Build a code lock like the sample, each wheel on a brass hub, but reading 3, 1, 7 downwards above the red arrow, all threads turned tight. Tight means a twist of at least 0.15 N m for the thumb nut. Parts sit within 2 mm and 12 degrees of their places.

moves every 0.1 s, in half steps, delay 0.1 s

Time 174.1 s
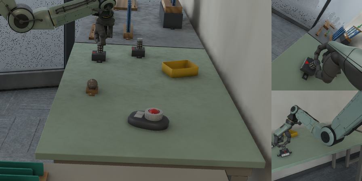C523 R467653740500600500499500600004t512539629i533571631m508554584r487550575e391614689

Rt509504498i495497498
Rt508504498i495496498
Rt507505497
Rt504499499i497501499
Rt503498499i499503499
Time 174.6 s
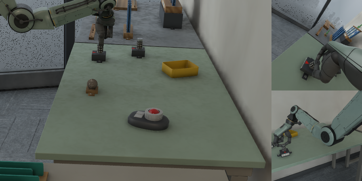C523 R467653740500600500499500600009t520536629i525574631m508554584r487550575e391614689

Rt502497499i500505499
Rt499498499i502503500
Rt493500500i507501500
Rt488502500i511497500
Rt487504500i512494500
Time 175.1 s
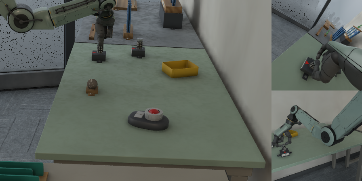C523 R467653740500600500499500600013t515534628i532578630m508554584r487550575e391614689

Rt492505500i507494500
Rt499506500i501494500
Rt504507499i496493498
Rt505507499i495493498
Rt505505499
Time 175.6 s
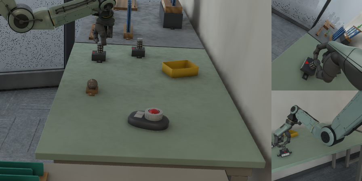C523 R467653740500600500499500600002t509540629i536569630m508554584r487550575e391614689

Rt505504499i496497499
Rt506503498
Rt507503498i495498498
Rt509503498i495498498
Rt509503498i494498498
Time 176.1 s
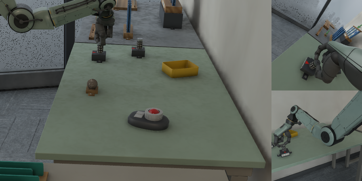C523 R467653740500600500499500600006t514538629i531572631m508554584r487550575e391614689

Rt509504498i495497498
Rt508504498i496496498
hold
Rt503503498i499497498
Rt502500499i499501499
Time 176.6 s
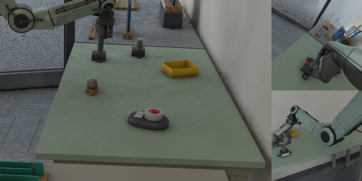C523 R467653740500600500499500600009t521536629i524574631m508554584r487550575e391614689

Rt502497499i500505499
Ri500504500
hold
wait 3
Rt500499500i500501500m500499502r500500501
Ri499502500m500499505r500499505
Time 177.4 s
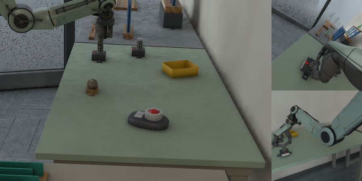C523 R467653740500600500499500600014t523533628i524579631m508554585r487550575e391614689

Rm500499505
Rt500503501i500497500
R502500500t499505501i500495500
R504498500i500495500
Rt500498500i501495500
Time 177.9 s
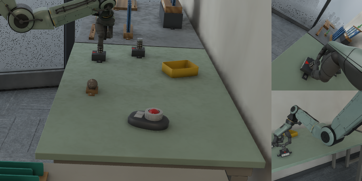C523 R467653740500600500499500600010t522535629i523577631m508552589r487549580e391614689

Rt500498499i500499500
Rt501504497i501495497m500500499r500500499
Rt501512495i502489494m500500496r500500496
R500500498t502517493i503484492
Ri503485492m500500496r500500496
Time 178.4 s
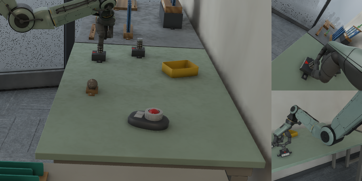C523 R467652740500600500499500600008t523536628i524574630m508553587r487549577e391614689

Rt501517493i503483492m500500496r500500497
Rm500500496r500500497
Rm500500496r500501497
Rm500500496r500501497
hold
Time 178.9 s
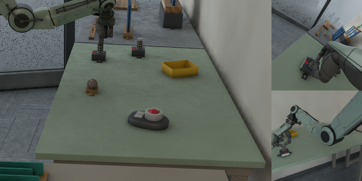C523 R467652740500600500499500600008t522537629i524574631m508553580r487550571e391614689

Rm500500497r500501497
hold
Rm500501498r500501498
hold
hold
R500500500498504498500
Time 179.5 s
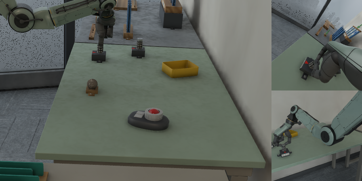C523 R467652740500600500499500600008t522537629i524574631m508554576r487551568e391614689

R500500498498516498500
R500500498500528500500
R500500498500534500500
R500502498500538500500
R500502498500542500500
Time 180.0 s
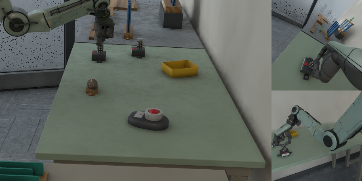C523 R467652739501600500521500598008t522537628i524574631m508554576r487551568e386618688

R500502498500544500500
R500500496498546500500
R500500496498548500500
R500502496500550500500
R498502496500550500500
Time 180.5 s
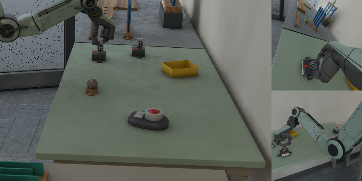C523 R467652739501600500561500579008t521537628i524574631m508554576r487551568e376625688

R498500496498548500500
R498502498498548502500
R498502496500546502500
R498500496500544500500
R498502496498542500500
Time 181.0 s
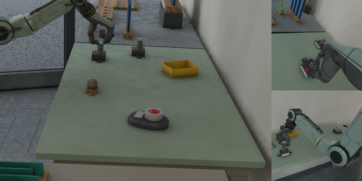C523 R467652739500600500590500544008t521537628i524574631m508554576r487551568e369628690

R498502496498538500500
R498500496500534502500
R498500496500526502500
R498500498498514500500
hold
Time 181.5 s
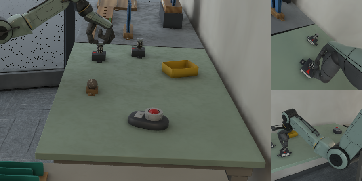C523 R467652739501600500599499515008t520537628i524574631m508554576r487551568e366629693

Rt505516493i504482490r500501499
hold
R498502498500504502500
R498502500500516502500
R498502502500526502500
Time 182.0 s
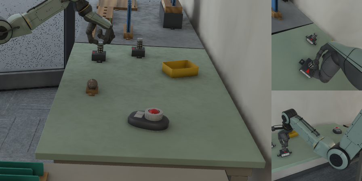C523 R467652738501600500599499511008t523537629i527574631m508554576r487552567e366629693

R498502502500534502500
R498502500500538500500
R496502500500540500500
R496502500500538502500
R498502500500534502500
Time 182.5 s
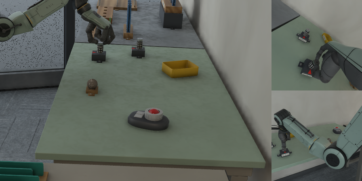C523 R466652738500600500598500478008t520537629i528574631m508554576r487552567e367627698

R498502500500526500500
R498502500498514500500
Rt507516492
hold
hold
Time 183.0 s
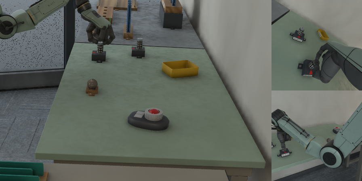C523 R466652738500600499593499464008t520537629i528574631m508554576r487552567e369625701

Rt505510496i499488493
Rt501502499i500498499
Rt500499500i501500500
Ri501501500
Rt500499500i500501500
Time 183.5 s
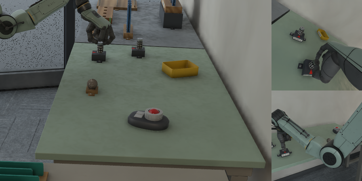C523 R466652738500600499593499463009t520536629i528575632m508554576r487552567e369625701

Rt500498500i500501500
Rt500495502i500504500
Rt501493500i498507499m500499505r500498505
Rt502497499i496506499m500500507r500498506
Rt502500499i496502499m500500507r500499506
Rm500500507r500499507
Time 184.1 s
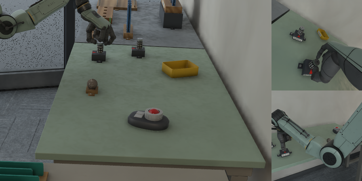C523 R466653738500600499593500463019t521529629i525583631m508553582r487550572e369625701

Rt501501500i499499500m500499506r500499506
Ri499499500r500499504
Rr500499502
Rm500500501
R500496500
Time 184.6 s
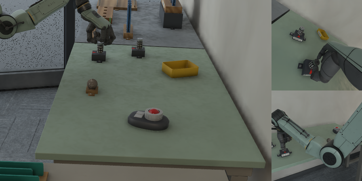C523 R466652738500600499593500463017t522531629i523582630m508552589r487548579e369625701

R500490500
R500480500
R500466500
R498452498500492496500
R493442489495474484500
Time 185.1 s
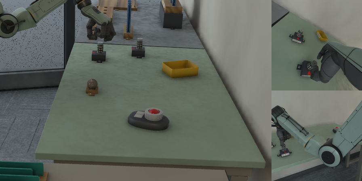C523 R466646738501600499593499464017t522531629i523581630m508552589r487548580e370625702

R488448481492456471500
R484470475495446465500
R482490472497442462500
R484498473501444462500
R486498475505448464500
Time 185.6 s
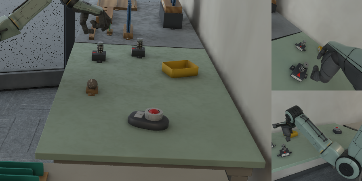C523 R463637732533594504594467513017t522531629i523581630m508552589r487548580e351635686

R488498477509456471500
R492498481508466477500
R497500488507480487500
hold
R500502500500498498500
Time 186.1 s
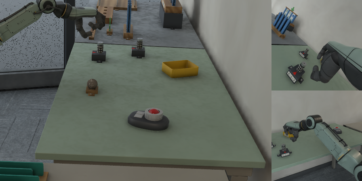C523 R462636728546587519580450534017t522531629i523581630m508552589r487548580e340638678

hold
hold
hold
hold
hold
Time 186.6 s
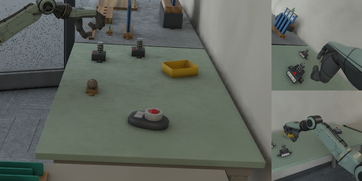C523 R462636728546587519579450534017t522531629i523581630m508552589r487548580e340638678

hold
hold
hold
hold
hold
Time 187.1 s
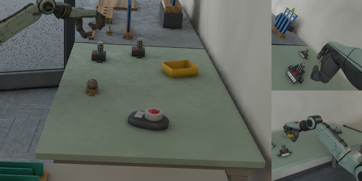C523 R462636728546587519579450534017t522531629i523581630m508552589r487548580e340638678

done
